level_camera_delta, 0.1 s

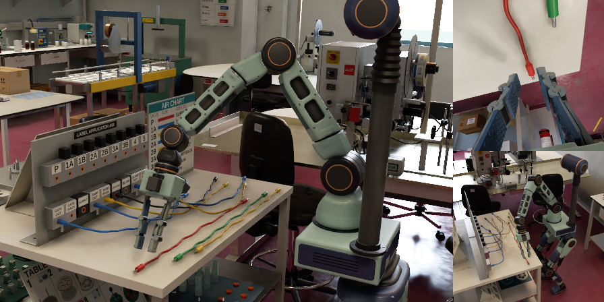R -185 613 1363, -21 89 -41, 89 1 -45, 30. Base. Camera 678, 1 26 97, 100 -3 0

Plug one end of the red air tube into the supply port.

R498513493500500500500 B500500500
